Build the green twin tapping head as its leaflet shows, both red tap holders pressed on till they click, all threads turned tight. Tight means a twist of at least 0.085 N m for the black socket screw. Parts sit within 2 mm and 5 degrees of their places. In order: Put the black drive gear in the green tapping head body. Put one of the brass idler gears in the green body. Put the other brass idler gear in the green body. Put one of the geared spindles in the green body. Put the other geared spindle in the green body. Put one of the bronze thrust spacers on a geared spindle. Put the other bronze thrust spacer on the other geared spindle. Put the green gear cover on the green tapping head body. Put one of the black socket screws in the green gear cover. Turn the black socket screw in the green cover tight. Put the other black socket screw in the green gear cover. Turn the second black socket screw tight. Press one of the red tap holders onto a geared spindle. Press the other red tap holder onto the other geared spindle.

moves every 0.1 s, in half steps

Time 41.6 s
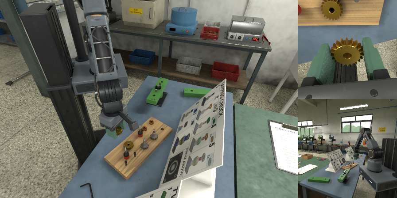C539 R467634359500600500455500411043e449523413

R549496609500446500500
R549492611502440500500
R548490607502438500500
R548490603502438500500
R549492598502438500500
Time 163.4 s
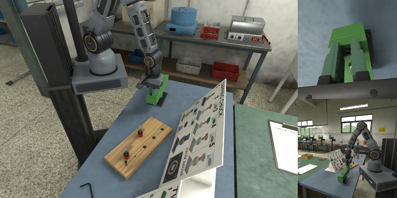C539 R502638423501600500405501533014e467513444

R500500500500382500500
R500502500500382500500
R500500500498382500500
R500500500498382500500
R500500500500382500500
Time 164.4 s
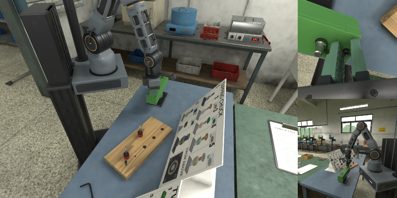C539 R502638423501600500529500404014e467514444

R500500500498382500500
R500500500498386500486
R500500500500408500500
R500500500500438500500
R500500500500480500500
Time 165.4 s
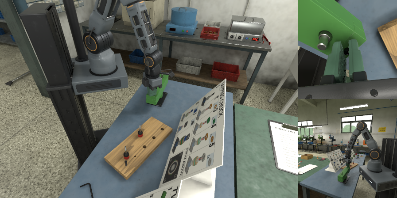C539 R502638423500600500538500408009e467514444

R504498497500612498500
R504498497498614498500
R504498497500614500500
R504498497500612500500
R504498497500612498500
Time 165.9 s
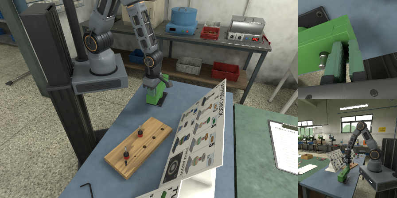C539 R502638423500600500441500419009e467514444

R504498497498614498500
R504498497500614498500
R504498497500612498500
R502498498500614500500
R502498498500614500500
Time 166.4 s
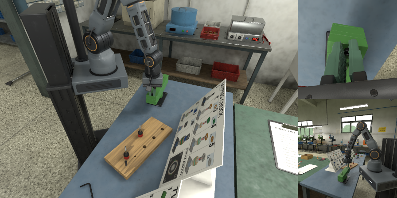C539 R502638423500600500400500509009e467514444

R502498498500614500500
R502498498500612498500
R502498498500612500500
R502498498500612500500
R502498498498612500500
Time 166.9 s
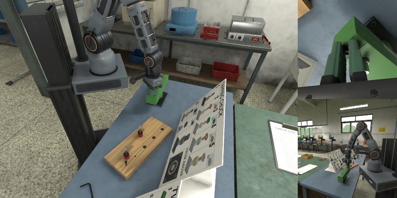C539 R502638423500600500457500590009e467514444

R502498498498612500500
R502498498500612498500
R502498498500604498500
R502498498500566500500
R502498498500524500500
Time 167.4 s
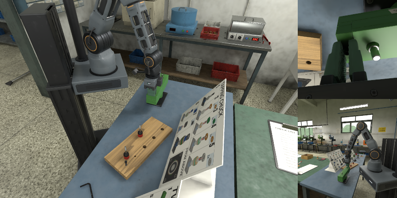C539 R502638423500600500535500594009e467514444

hold
hold
R502498498498496500510
R502498498498484500505
R502498498500446498500
R502498498500404498500
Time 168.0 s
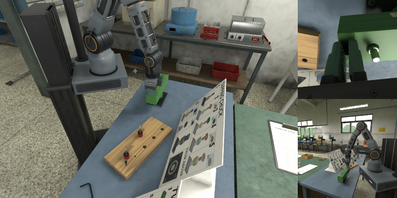C539 R502638423500600500518500598009e467514444

R502498498500384500500
R500500500500382500500
R500500500500382500500
R500500500498382500500
R500500500498382500500
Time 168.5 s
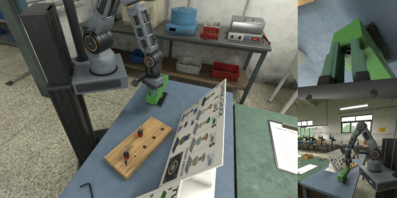C539 R502638423500600499421501562014e467514444

R500500500500382500500
R500500500500380500500
R500500500500380500500
R500500500500382500500
R500500500500382500500
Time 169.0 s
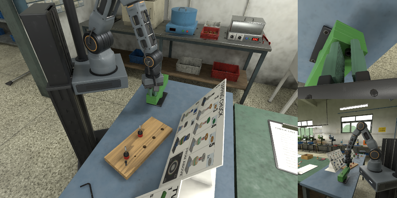C539 R502638423501600500409501458014e467514444

R500500500498382500500
R500500500498382500500
R500500500500382502500
R500500500500382502500
R500500500500382500500
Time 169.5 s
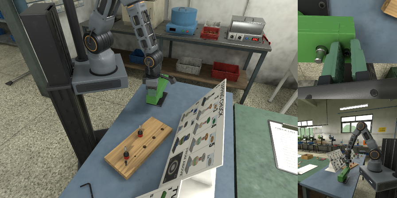C539 R502638423500600500497500400014e467514444

R500498500500382500500
R500498500500382500500
R500500500500386500486
R500500500500408500500
R500500500500438500500
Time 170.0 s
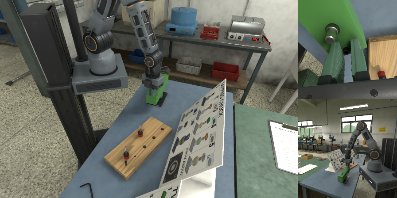C539 R502638423500600500583500445014e467514444

R500500500500480500500
R502500498498520498500
R502500498498562498500
R502500498500596500500
R502500498500610500500
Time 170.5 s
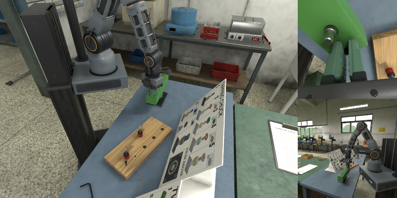C539 R502638423500600500564500423009e467514444

R504500497500612498500
R504500497500614498500
R504500497500614500500
R504500497500612500500
R504500497500612498500
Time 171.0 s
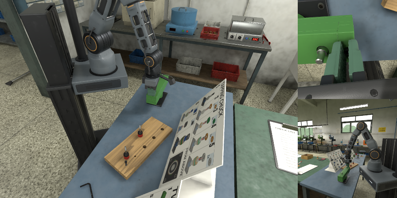C539 R502638423500600500467500406009e467514444

R504500497500614498500
R504500497500606498500
R504500497500568498500
R502500498500526500500
hold
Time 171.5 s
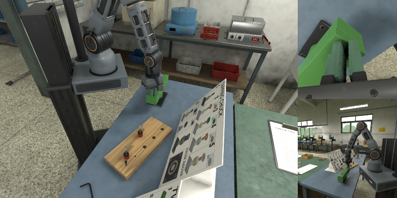C539 R502638423500600500414500450008e467514444

hold
R504500497498544498500
R504500497498586498500
R504500497500600500500
R502500498500602500500
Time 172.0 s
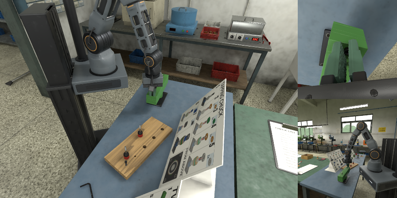C539 R502638423500600500401500487009e467514444

R502500498500604498500
R502498498500602498500
R502498498500602500500
R502498498500602500500
R502498498500602500500
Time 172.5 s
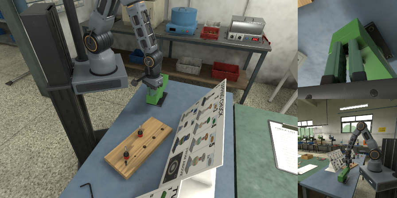C539 R502638423500600500438500578008e467514444

R502498498500596500500
R502500498498562500500
hold
R500500500500500500500
hold
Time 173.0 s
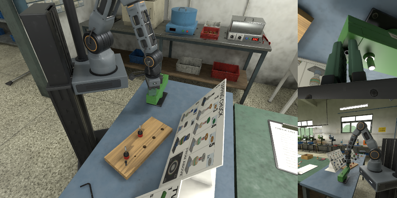C539 R502638423500600500478500598008e467514444

hold
hold
hold
R500500500500506500500
R500502498500534500500
R500502498500562500500
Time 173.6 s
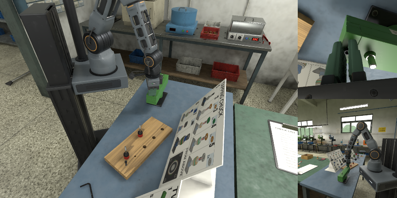C539 R502638423500600500493500600008e467514444

R500502498500576500500
R500502498500574500500
R500502498500548500500
R500502498500520500500
hold
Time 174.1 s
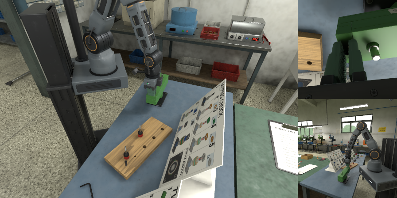C539 R502638423500600500535500594008e467514444

hold
R500500500500500500500
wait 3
R500500498500496500510
R500502498500484500505
R500502498500446500500
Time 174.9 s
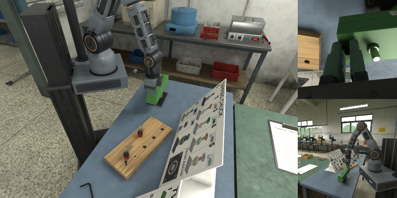C539 R502638423500600500525500597015e467514444

R500502498500408500500
R500500500500388500500
R500500500500384500500
R500500500500384500500
R500500500500384500500
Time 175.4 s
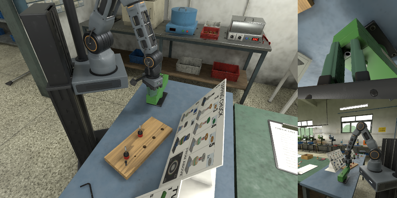C539 R501638423500600500430500571013e467514444

R500498500500384500500
R500498500500384500500
R500500500502384500500
R500502500502388500487
R500500500500410500500
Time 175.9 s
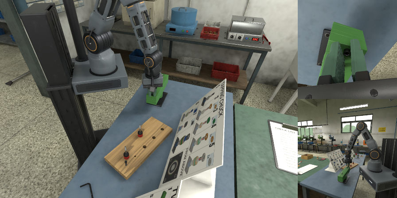C539 R501638423500600500403500475013e467514444

R500500500500438500500
R500500500500480500500
R500500498500518500500
R500500498500558500500
R500500498500590500500
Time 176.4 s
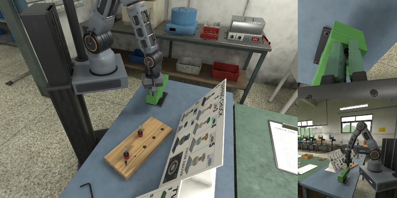C539 R502638423500600500401500485009e467514444

R500502500500604500500
R498502500500604500500
R500502500500602500500
R500502500500602502500
R500502500500602500500
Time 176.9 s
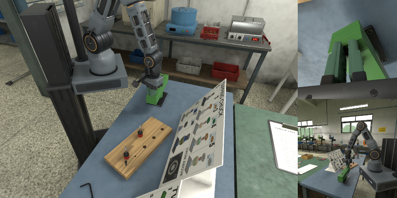C539 R501638423500600500430500572008e467514444

R502502500500604500500
R502502500500604500500
R502502500500604500500
R502502498500602500500
R502502498500594500500
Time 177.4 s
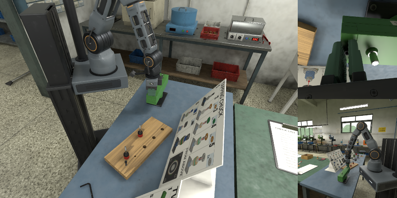C539 R502638423500600500517500599008e467514444

R500502498500560500500
R500502498500524500500
hold
hold
R500500500
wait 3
R500500500500500500510
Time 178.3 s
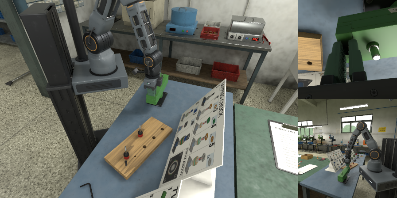C539 R502638423500600500535499594009e467514444

R500500500500500500506
hold
hold
hold
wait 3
R500488498
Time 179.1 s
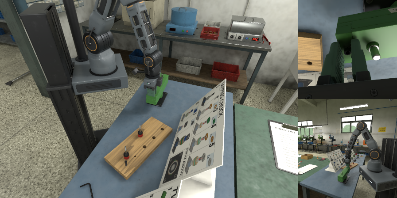C539 R502638423500600500535499594015e467514444

R500478498
R500476498
R500478498
R497472490498498502500
R493466479498494502514
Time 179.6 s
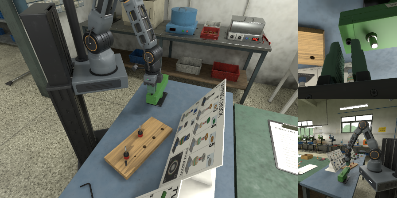C539 R501632422500600500535500594015e462511446

R488476455500482500500
R481492434502468500500
R477502420500458500500
R477506414500450500500
R474506413500444500500
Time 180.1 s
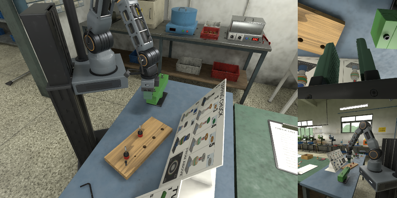C539 R496629405500600500504500600029e459512440

R474502411500442500500
R474498413498440500500
R477498414498440500500
R477500416498440500500
R477502416498440500500
